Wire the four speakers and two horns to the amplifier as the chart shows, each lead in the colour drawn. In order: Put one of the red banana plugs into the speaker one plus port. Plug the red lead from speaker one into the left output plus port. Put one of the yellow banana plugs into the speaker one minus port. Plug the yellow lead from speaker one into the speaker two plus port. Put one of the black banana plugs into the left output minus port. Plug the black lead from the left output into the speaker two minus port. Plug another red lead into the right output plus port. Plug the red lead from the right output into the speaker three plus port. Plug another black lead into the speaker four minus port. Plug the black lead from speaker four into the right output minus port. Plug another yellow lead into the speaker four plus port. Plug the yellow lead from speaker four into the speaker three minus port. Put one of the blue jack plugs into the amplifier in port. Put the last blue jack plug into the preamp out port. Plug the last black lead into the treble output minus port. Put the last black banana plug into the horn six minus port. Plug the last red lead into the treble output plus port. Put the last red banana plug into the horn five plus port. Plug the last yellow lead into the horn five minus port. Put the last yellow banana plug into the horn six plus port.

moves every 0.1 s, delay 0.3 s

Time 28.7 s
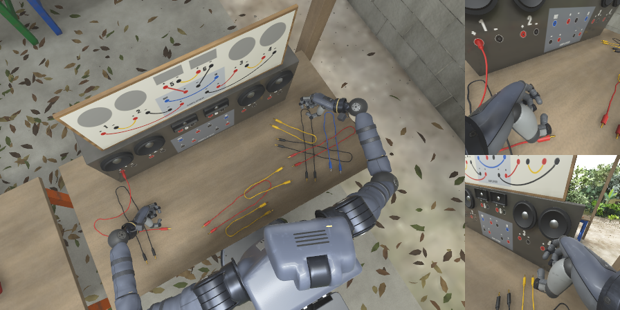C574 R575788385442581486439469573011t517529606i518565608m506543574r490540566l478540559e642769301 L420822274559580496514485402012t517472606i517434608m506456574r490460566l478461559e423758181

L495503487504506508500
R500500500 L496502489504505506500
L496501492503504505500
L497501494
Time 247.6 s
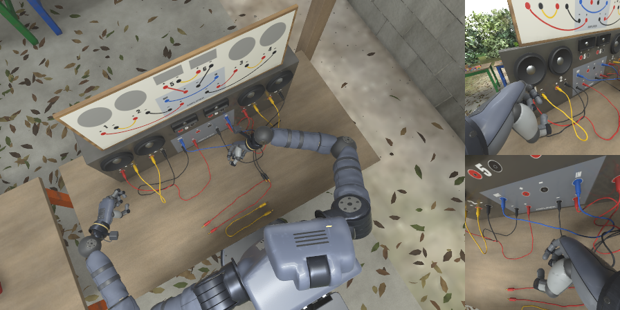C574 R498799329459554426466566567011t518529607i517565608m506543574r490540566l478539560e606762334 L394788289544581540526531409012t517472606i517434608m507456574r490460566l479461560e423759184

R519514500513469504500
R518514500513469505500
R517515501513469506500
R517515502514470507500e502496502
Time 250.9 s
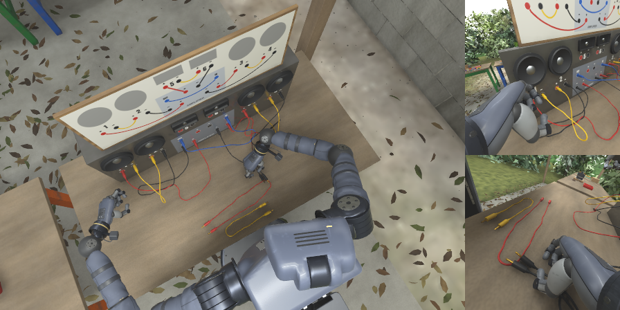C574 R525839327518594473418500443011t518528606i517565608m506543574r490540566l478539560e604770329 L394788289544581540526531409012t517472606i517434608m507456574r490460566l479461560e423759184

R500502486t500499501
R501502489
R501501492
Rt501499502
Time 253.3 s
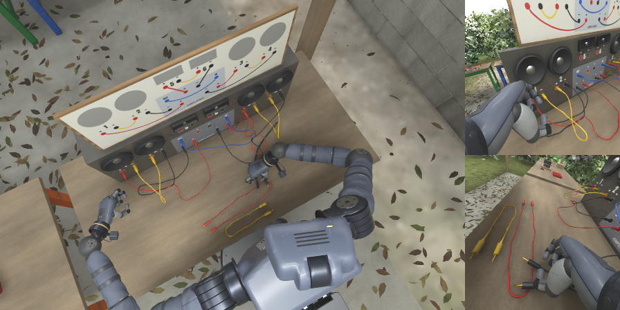C574 R527834316506595468401500483011t518528607i517565608m506543574r490540566l478539560e622768323 L394788289544581540526531409012t517472606i517434608m507456574r490460566l479461560e423759184

R500504498500501498500
R499508495500501496500
R499510494499501495500
R499509495499501496500
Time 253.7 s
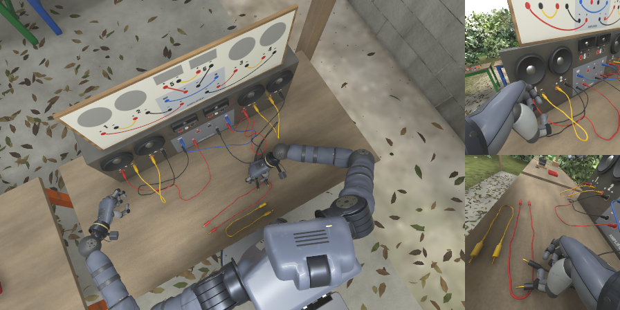C574 R527835316507594468401502484011t518528606i517565608m506543574r490540566l478539560e622768323 L394788289544581540526531409012t517472606i517434608m507456574r490460566l479461560e423759184

R499508498
R500506499500500499500
hold
hold
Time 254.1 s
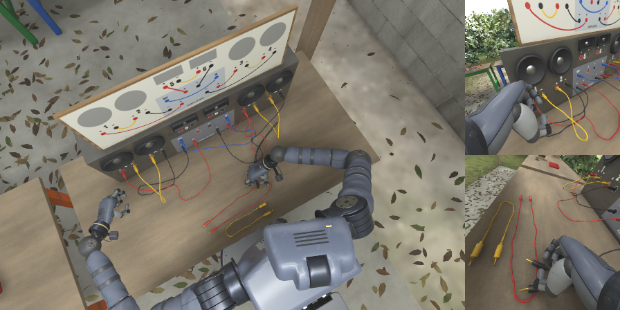C574 R526838314511594467401506485011t518528606i517565608m506543574r490540566l478539560e620770323 L394788289544581540526531409012t517472606i517434608m507456574r490460566l479461560e423759184

hold
Rt498500500
R501502500
R500500499500500500500
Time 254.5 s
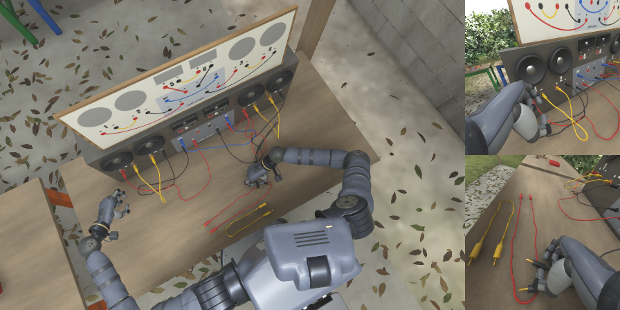C574 R527838314512594467401507485012t519528606i517565608m506543574r490540566l478539560e619770323 L394788289544581540526531409012t517472606i517434608m507456574r490460566l479461560e423759184

R498500499t497501501
R497502499500500499500
R496502499
R498503499
R500503500
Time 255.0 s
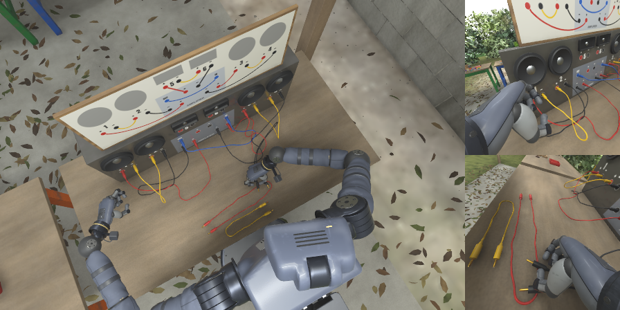C574 R526838314512594467401508486012t517528607i517565608m506543574r490540566l478539560e618770323 L394788289544581540526531409012t517472606i517434608m507456574r490460566l479461560e423759184

hold
R500500500t501500499
hold
hold
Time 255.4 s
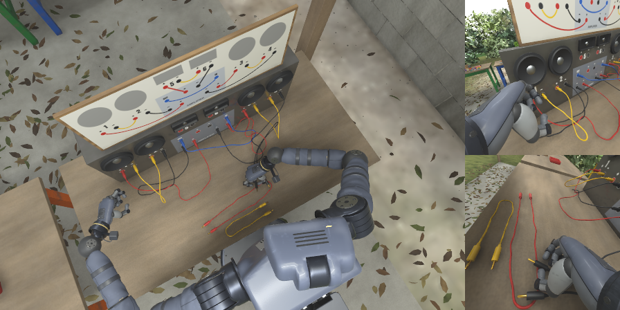C574 R525839313513593467401509486011t516529607i517565608m506543574r490540566l478539560e617771323 L394788289544581540526531409012t517472606i517434608m507456574r490460566l479461560e423759184

R500500500t501499500
hold
Rt501504500i501496500
Ri500495500
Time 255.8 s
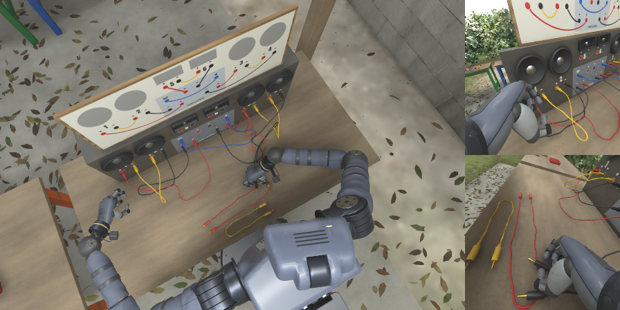C574 R525839313513594467401509486011t517529606i517565608m506543574r490540566l478539560e618771323 L394788289544581540526531409012t517472606i517434608m507456574r490460566l479461560e423759184

Ri500495500
Rt500503500i501495500
Ri501495500
Ri501495500
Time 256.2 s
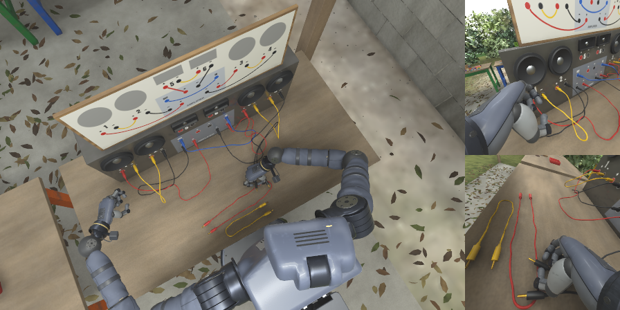C574 R525839313513594467401509486006t518532606i518562608m506543574r490540566l478539560e618771323 L394788289544581540526531409012t517472606i517434608m507456574r490460566l479461560e423759184

Rt500501498i500496498r500500499
Rt501512493i502488492m500500497r500500497l501500498
Rt503521486i504481485
Rt503523485i505480484m500500497r500500497l501500497
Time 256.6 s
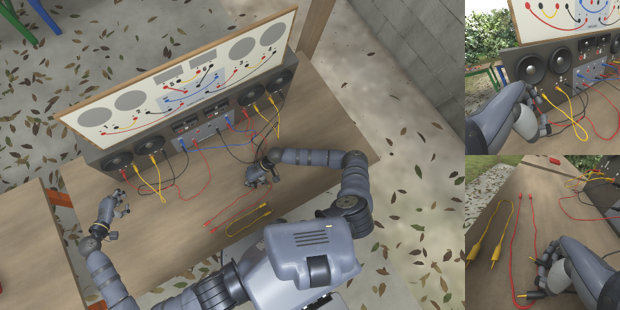C574 R525839313513594467401509486002t518533607i519557609m506543574r490540566l478539560e618771323 L394788289544581540526531409012t517472606i517434608m507456574r490460566l479461560e423759184

Rt504524486i505478485m500500497r500500497l501500497
Rm500500497r500500497
Rm500500497r500500497l501500498
Rt503523484i505478483m500500497r500500497l500500498
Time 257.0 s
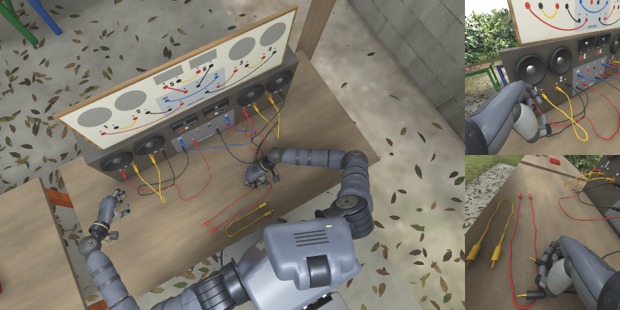C574 R525839313513594467401509486000t518536605i519556607m506543571r490540563l479539557e618771323 L394788289544581540526531409012t517472606i517434608m507456574r490460566l479461560e423759184

hold
Rm500500497r500501497l500500498
R500497500
R500491500500502500500m500500497l500501498
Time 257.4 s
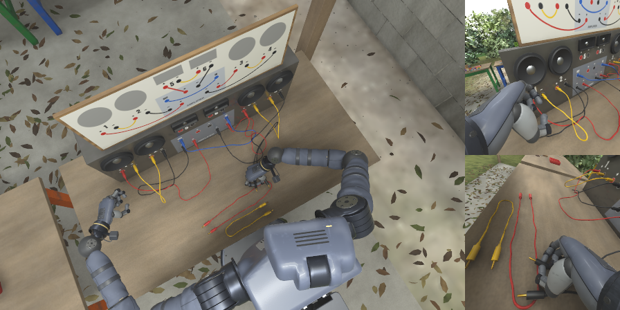C574 R525839313513594467401509486000t518536605i519556608m506544567r490540559l479539554e618771323 L394788289544581540526531409012t517472606i517434608m507456574r490460566l479461560e423759184

R499486502500507498500e505492505
R498482503500514496500m500501498r500501499l500501499
R499481505499520494500
R499481506497525493500
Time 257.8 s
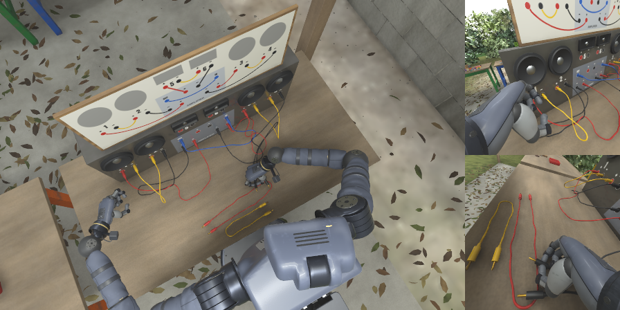C574 R525836314512593466401510490000t518536605i519556608m506544564r490541557l479540552e619769324 L394788289544581540526531409012t517472606i517434608m507456574r490460566l479461560e423759184

R499481508496528491500m500501500r499501499l500501499
R499480511495529490500
R499480513493530490500
R498480515491531490500
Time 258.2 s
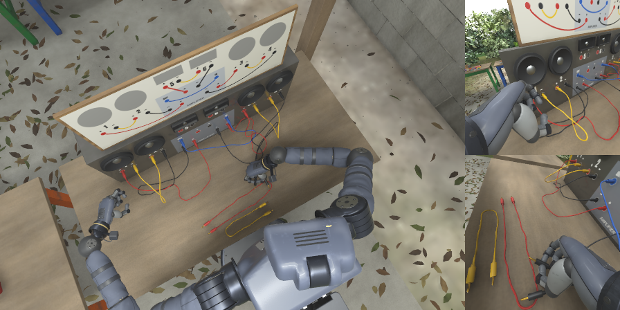C574 R524829316510591460403518519000t518536605i519556608m506545563r490542557l478540552e622767324 L394788289544581540526531409012t517472606i517434608m507456574r490460566l479461560e423759184

R497481516489531490500
R496481516489532492500
R494482516489532493500
R491484515489532495500
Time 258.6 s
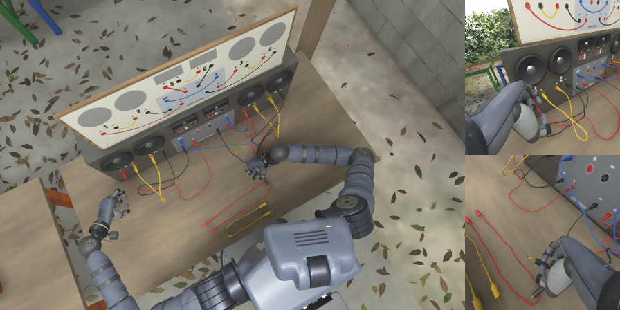C574 R523820321502585447425536555000t518536605i519556608m506545563r490542556l478541551e621766325 L394788289544581540526531409012t517472606i517434608m507456574r490460566l479461560e423759184

R488485516491533497500
R485487515493534498500
R481489514495533499500
R478491513497533499500
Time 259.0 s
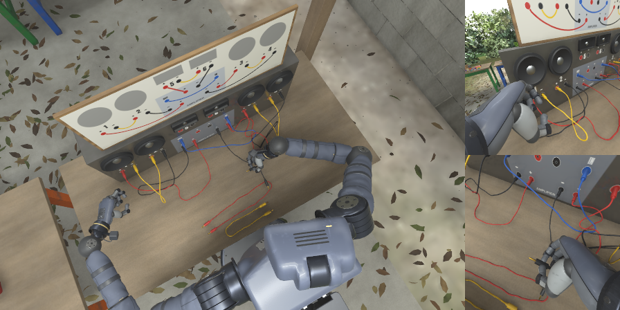C574 R519811329478575438466553577000t518536605i519556608m506545563r490542556l478541551e618767326 L394788289544581540526531409012t517472606i517434608m507456574r490460566l479461560e423759184

R475493512499533499500
R473494511501533499500e468514500
R471496512503534499500e461514499
R469498513503534498500e452513497
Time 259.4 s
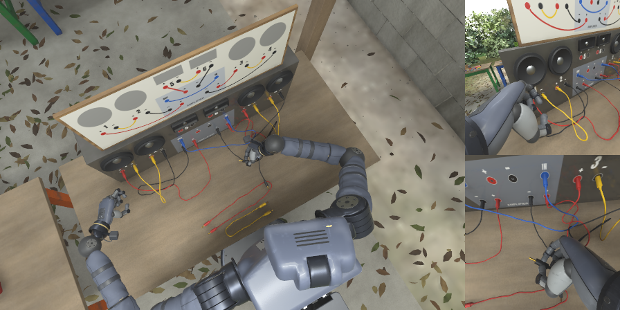C574 R510807334454573449501558582000t517536605i519556608m506545563r490542556l478541551e610772325 L394788289543581540526531409012t517472606i517434608m507456574r490460566l479461560e423759184

R467499514503534497500e446511495
R468499516502535497500e444508494
R469500519501535499500e445504493
R470501524500534500500e448500492
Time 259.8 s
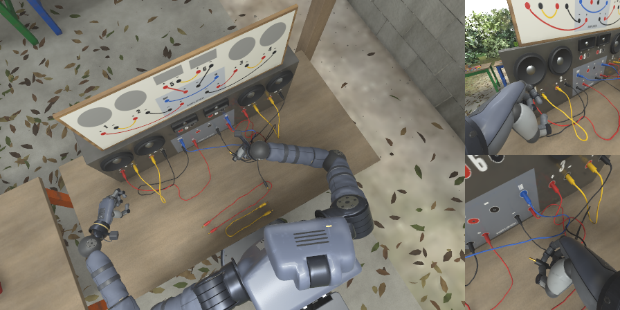C574 R495806342437576484547554570000t517536605i519556608m506545563r490542556l478541551e590778324 L394788289543581540526531409012t517472606i517434608m507456574r490460566l479461560e423759184

R473502529500528501500e454493495
R475503534500517501500e464488501
R480502532500507501500e475486504
R487502523500502501500e485490504
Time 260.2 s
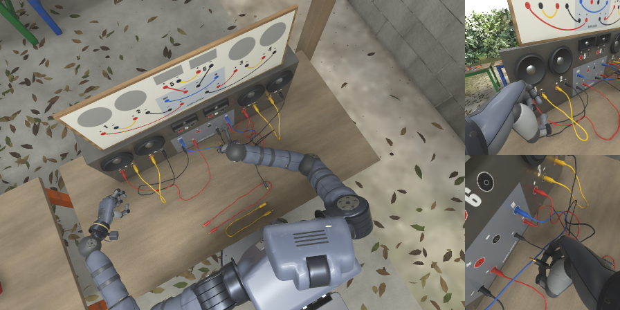C574 R483806351436576512573554543000t517536605i519556608m506545563r490542556l478541551e568777321 L394788289543581540526531409012t517472606i517434608m507456574r490460566l479461560e423759184

R494501512
R498501504
R500499501
hold
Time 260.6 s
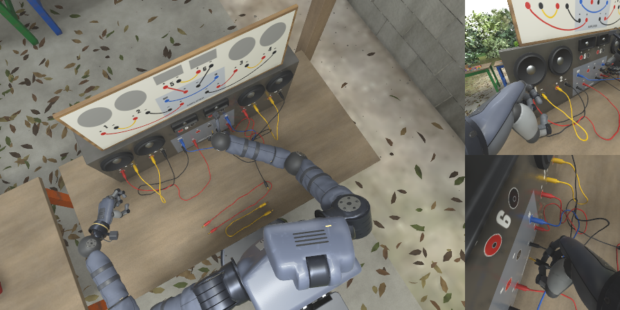C574 R475807363438576519576554535000t517536605i519556608m506545563r490542556l478541551e560773323 L394788289544581540526531409012t517472606i517434608m507456574r490460566l479461560e423760184

hold
R500500500
hold
hold
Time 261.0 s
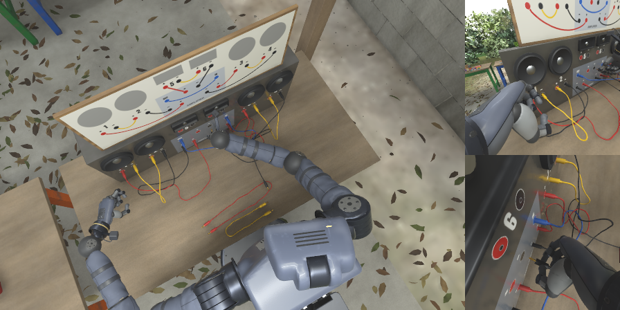C574 R475807364437575519576554535000t517536605i519556608m506545563r490542556l478541551e560773323 L394788289544581540526531409012t517472606i517434608m507456574r490460566l479461560e423759184

R500499502501498500500
R499499504502497501500t504523485i505478482r500501500
R499499506502497501500
R498499505
R497499505
R497500505500500501500
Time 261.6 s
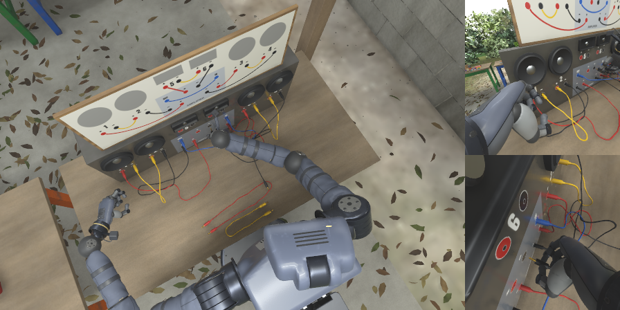C574 R475807365436575519574554539000t517536606i519556608m506545563r490543556l478541551e561773324 L394788289544581540526531409012t517472606i517434608m507456574r490460566l479461560e423759184

R498499505
R499498505501501501500
R500497504502502501500
R501497504503502501500
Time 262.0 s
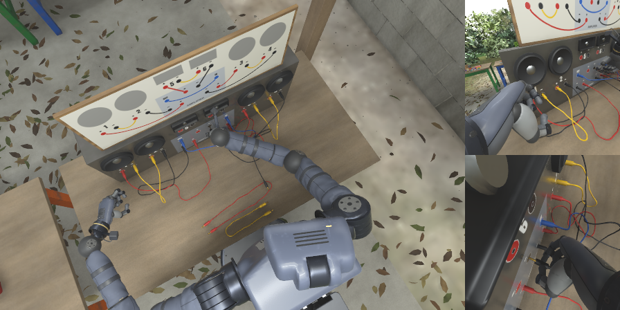C574 R473806368435574519574555539000t517536606i519556608m506545563r490543556l478541551e560772324 L394788289544581540526531409012t517472606i517434608m507456574r490460566l479461560e423759184

R501497504
hold
hold
hold
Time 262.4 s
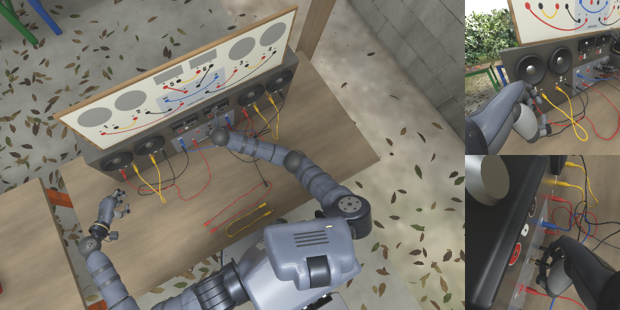C574 R473806368435573522574554539000t516536606i519556608m506545563r490543556l478541551e560772324 L394788289544581540526531409012t517472606i517434608m507456574r490460566l479461560e423759184

hold
R499496504501503501500t507527480i507474477
R499495506502505501500t507528479i507474476
R498495508502506501500
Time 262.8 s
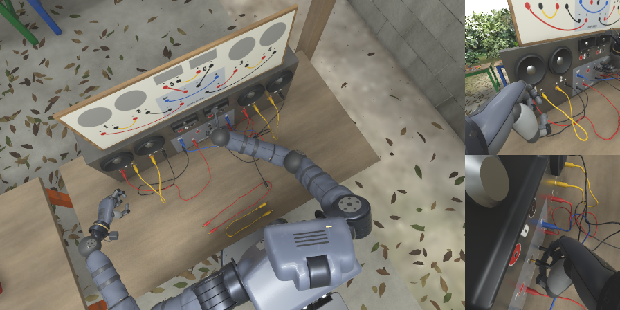C574 R474806369435573522574555539000t516536606i519556608m506545563r490543556l478541551e560772324 L394788289544581540526531409012t517472606i517434608m507456574r490460566l479461560e423759184

R496497510501506500500
R495497510500506500500
R495497512500504500500
R494498513500502500500
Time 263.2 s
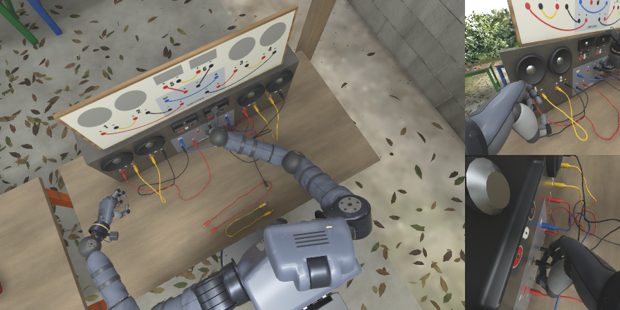C574 R473805370437572528577554534000t516537605i518557608m506545563r490543556l478541551e558771323 L394787289543581540526531409012t517472606i517434608m507456574r490460566l479461560e423759184

R494498513500502500500t507528478i507471476
hold
hold
hold
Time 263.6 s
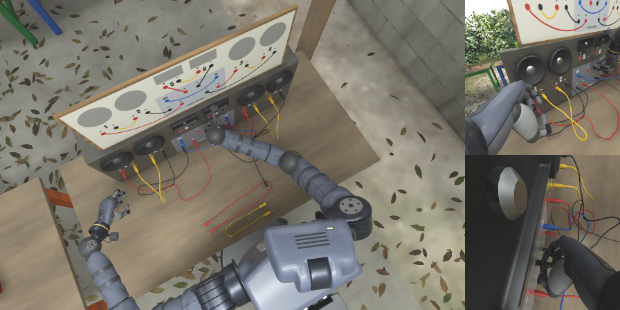C574 R472805372438573529578554530000t514538605i518558607m506545563r490543556l478541551e555769323 L394787289543581540526531409012t517472606i517434608m507456574r490460566l479461560e423759184

R498500506500498500500t508527479i507471477
R500500503500497500500t507520486i505477484m500499502r500499502l500499501
R500500501500497500500t505504496i502493495m500498507r501496504l501499503
R500500499500498500500t503493502i499506500m500500508r500498508l501498507
R500500499t503490503i498508500m500500506r500499508l501499505
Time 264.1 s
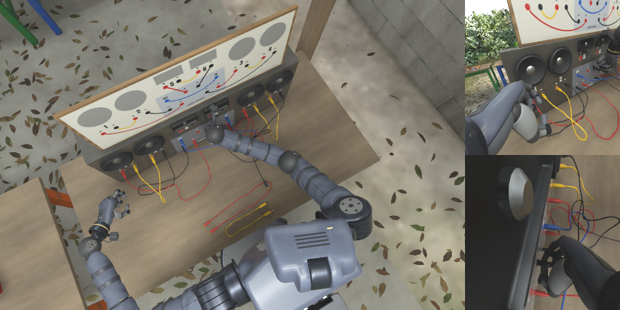C574 R472805372438573528578554532000t514538605i518558608m506545563r490543556l478541551e555770323 L394787289543581540526531409012t517472606i517434608m507456574r490460566l479461560e423759184

R501499498500499500500t502489504i498509501m500500506r500500506
R506497495t501495500i499505500m500499504r500500504l500500502
R512493491500498500500t500500499i500501500m500500502r500500504e514503504
R520490486500490498500i500499500r500500502l500500502
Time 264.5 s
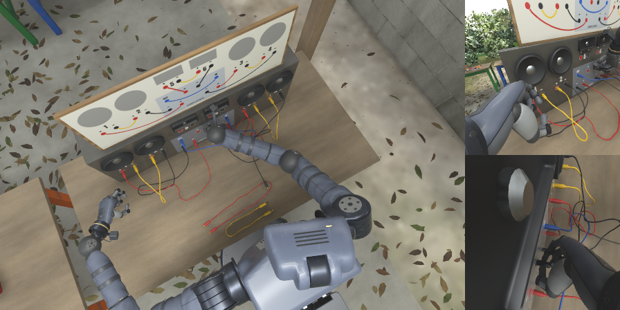C574 R472804371437573527577554533011t517528608i517565608m506544572r490540565l479539557e556770324 L394788289544581540526531409012t517472606i517434608m507456574r490460566l479461560e423759184

R526489481501481496500r500500499
R527494479503472495500
R523498480504467494500e542501511
R519502480506465493500e540497511
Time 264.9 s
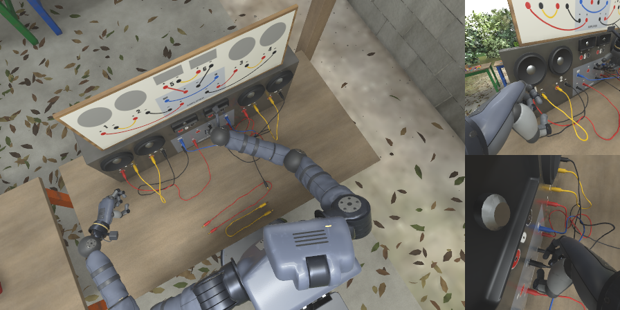C574 R478801366436574520575552541012t518528607i517566608m506544574r490540568l479539559e566772326 L394788289544581540526531409012t517472606i517434608m507456574r490460566l479461560e423759184

R517505480507465494500e539496508
R517508479508465495500e539495505
R518509479509465496500e540494504
R518511479509465498500e540493502
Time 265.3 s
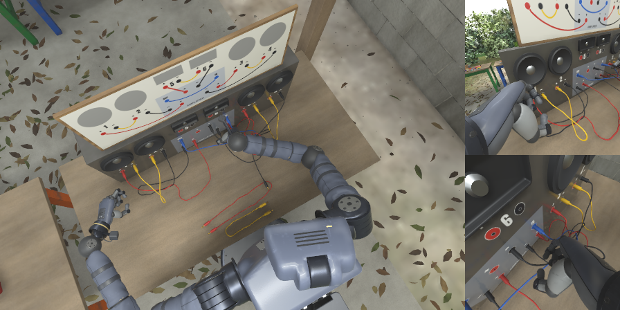C574 R488801356440580496550542576012t517528607i517566608m506544574r490540566l478539559e584772330 L394788289544581540526531409012t517472606i517434608m507456574r490460566l479461560e423760184

R518512479509465499500e540492500
R518513479509465500500e540489500 L500500500
R519513480509465501500
R520513481507465501500
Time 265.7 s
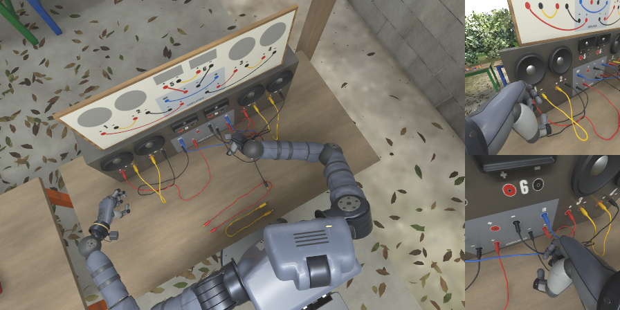C574 R496806346451584478506528596012t517528607i517566608m506544574r490540566l478539559e601769330 L394788289544581540526531409012t517472606i517434608m507456574r490460566l479461560e423759184

R521512482506466501500
R522511484505467501500
R522511486504468501500
R520510488504470501500e515477506
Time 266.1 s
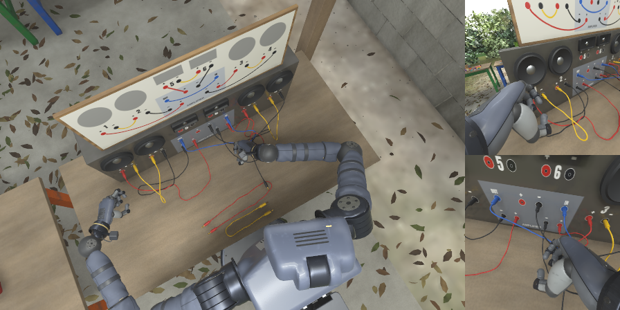C574 R506812336467588466451515586012t517528607i517566608m506544574r490540566l478539559e616763330 L394788289544581540526531409012t517472606i517434608m507456574r490460566l479461560e423760184

R519510489504471501500
R519509490503472500500
R519508491503473500500
R518507491503474501500
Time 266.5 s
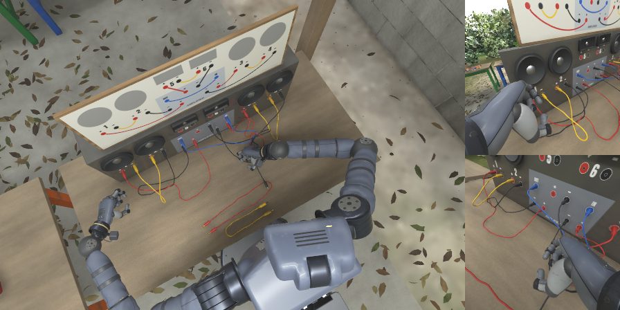C574 R516817330483590460418509556012t517528607i517566608m506544574r490540566l478539559e623754332 L394788289544581540526531409012t517472606i517434608m507456574r490460566l479461560e423759184

R518508491503473501500
R517508491503472501500
R516508492503471501500
R515509492502469502500
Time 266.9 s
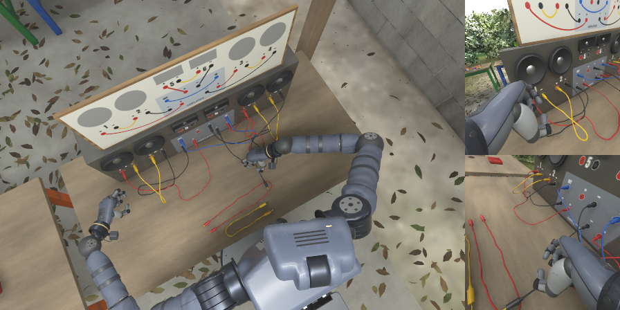C574 R523820327496592460404507526012t517528607i517566608m506544574r490540566l478539559e624750334 L394788289544581540526531409012t517472606i517434608m507456574r490460566l479461560e423759184

R514510492502468503500
R512511493502469504500
R509512494501471504500
R506512496500479503500
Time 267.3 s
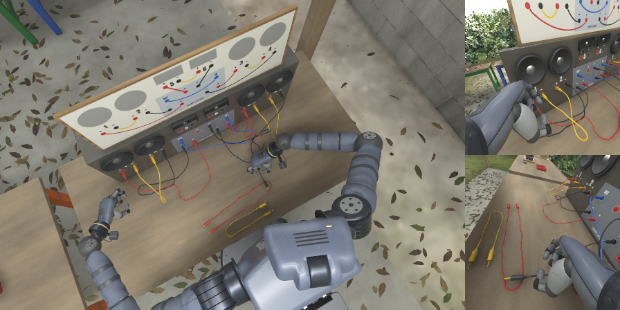C574 R531825323512594467403504477012t517528607i517566608m506544574r490540566l478539559e621751334 L394788289544581540526531409012t517472606i517434608m507456574r490460566l479461560e423759184

R504511497500488502500
R502507498
R501503499
R501501500500500500500
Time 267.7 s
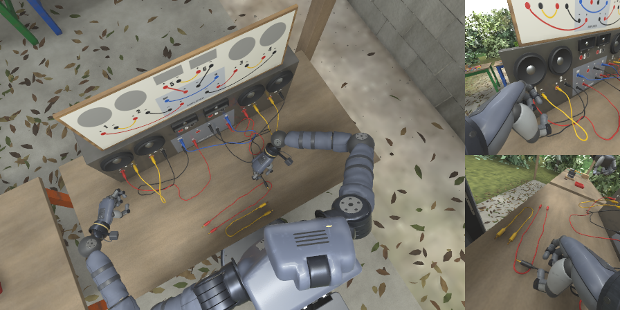C574 R534830322517594472415500448012t517528607i517566608m506544574r490540566l478539559e616755335 L394788289544581540526531409012t517472606i517434608m507456574r490460566l479461560e423759184

hold
hold
R502507494499502499500
R504514487498504499500e502504497
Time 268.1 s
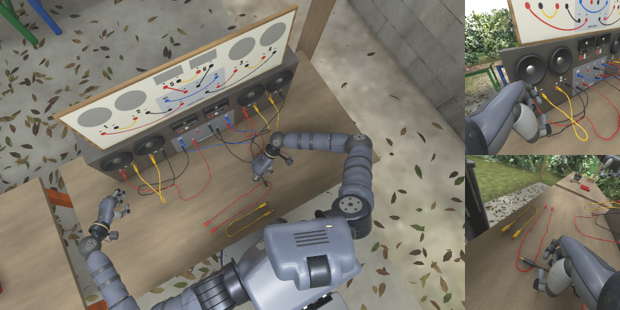C574 R535831321517595472415500447012t517528607i517566608m506544574r490540566l478539559e616756334 L394788289544581540526531409012t517472606i517434608m507456574r490460566l479461560e423759184

R505516485498503499500
R504514487499502499500
R502512492
R501508497
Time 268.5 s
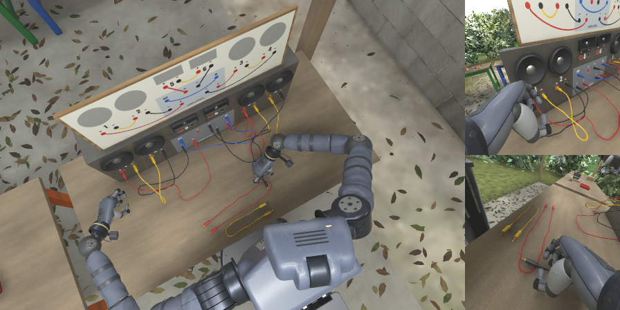C574 R536834318517594470413500450012t517528607i517566608m506544574r490540566l478539559e617757333 L394788289544581540526531409012t517472606i517434608m507456574r490460566l479461560e423759184

R500504500
hold
R500500500
R500500500
